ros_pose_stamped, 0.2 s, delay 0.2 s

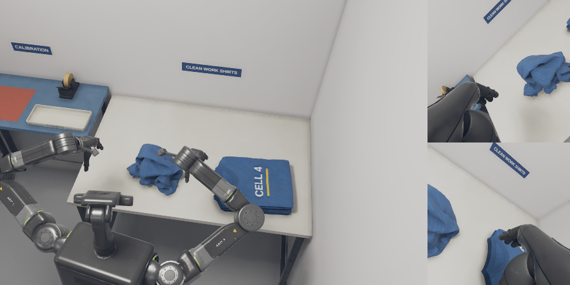R 499 -130 1081, 0 0 -100, 100 0 0, 96, tips 15 -12 123, 21 106 124, 4 106 125, -13 107 122, -28 104 102. L 405 258 1100, 0 0 -100, -100 0 0, 96, tips 15 12 123, 21 -106 124, 4 -106 125, -13 -107 122, -28 -104 102. Base. Camera -467 -479 2444, 63 17 -76, 31 -95 4
right_pose: {position: {x: 0.4988, y: -0.1300, z: 1.0809}, orientation: {x: -0.707, y: -0.707, z: 0.002, w: 0.000}}
right_gripper: {position: 0.0960}
right_thumb: {thumb_x: 0.0149, thumb_y: -0.0120, thumb_z: 0.1231}
right_index: {index_x: 0.0211, index_y: 0.1056, index_z: 0.1243}
right_middle: {middle_x: 0.0039, middle_y: 0.1063, middle_z: 0.1253}
right_ring: {ring_x: -0.0126, ring_y: 0.1067, ring_z: 0.1216}
right_little: {little_x: -0.0282, little_y: 0.1043, little_z: 0.1022}
left_pose: {position: {x: 0.4048, y: 0.2585, z: 1.1000}, orientation: {x: 0.707, y: -0.707, z: 0.000, w: 0.001}}
left_gripper: {position: 0.0960}
left_thumb: {thumb_x: 0.0150, thumb_y: 0.0120, thumb_z: 0.1231}
left_index: {index_x: 0.0211, index_y: -0.1057, index_z: 0.1242}
left_middle: {middle_x: 0.0040, middle_y: -0.1062, middle_z: 0.1253}
left_ring: {ring_x: -0.0125, ring_y: -0.1069, ring_z: 0.1215}
left_little: {little_x: -0.0281, little_y: -0.1044, little_z: 0.1022}
base: {forward: 0.0000, left: 0.0000, turn_left: 0.000}

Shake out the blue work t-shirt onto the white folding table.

right_pose: {position: {x: 0.4998, y: -0.1300, z: 1.0804}, orientation: {x: -0.707, y: -0.707, z: 0.001, w: 0.001}}
left_pose: {position: {x: 0.4608, y: 0.2425, z: 1.0342}, orientation: {x: 0.707, y: -0.707, z: 0.000, w: 0.001}}
